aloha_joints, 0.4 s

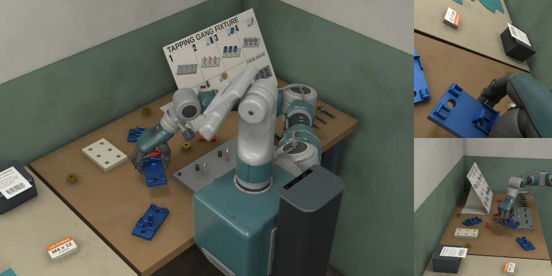R joints 74 53 -73 115 84 -59 -2, 490 -62 88, 2 1 -100, 47 88 2, 53, tips 16 11 124, 23 79 126, 6 79 126, -10 42 56, -22 41 51. Torso joints 598. Base. Camera -508 643 1159, 58 -53 -62, -68 -73 0
[1.294, 0.932, -1.282, 2.014, 1.458, -1.031, -0.043, 0.55, 0.016, 0.011, 0.124, 0.023, 0.079, 0.126, 0.006, 0.079, 0.126, -0.010, 0.042, 0.056, -0.022, 0.041, 0.051, 0.598, 0.000, 0.000, 0.000]

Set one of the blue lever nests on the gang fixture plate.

[1.264, 1.200, -1.221, 2.033, 1.878, -1.131, -0.679, 0.39, 0.017, 0.031, 0.122, 0.023, 0.070, 0.125, 0.006, 0.068, 0.123, -0.011, 0.043, 0.056, -0.022, 0.041, 0.051, 0.597, 0.000, 0.000, 0.000]
